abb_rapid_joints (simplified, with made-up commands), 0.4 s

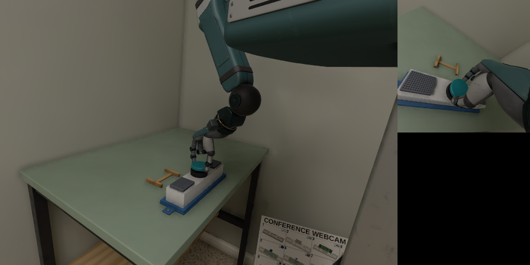R joints -8 76 137 -70 6, 347 57 884, -1 7 -100, 100 4 0, 30, tips 15 16 124, 15 79 125, 6 45 63. Torso joints 880. Base. Camera -107 387 1133, 79 -55 -26, -55 -83 8
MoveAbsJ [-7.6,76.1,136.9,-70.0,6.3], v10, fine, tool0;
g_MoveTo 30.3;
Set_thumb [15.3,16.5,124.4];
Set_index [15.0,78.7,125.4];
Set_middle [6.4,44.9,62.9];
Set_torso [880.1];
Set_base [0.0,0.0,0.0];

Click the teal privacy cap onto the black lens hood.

MoveAbsJ [-7.3,77.2,135.8,-69.5,8.1], v20, fine, tool0;
g_MoveTo 15.1;
Set_thumb [15.6,28.7,123.0];
Set_index [16.3,65.2,123.5];
Set_middle [6.4,45.0,62.9];
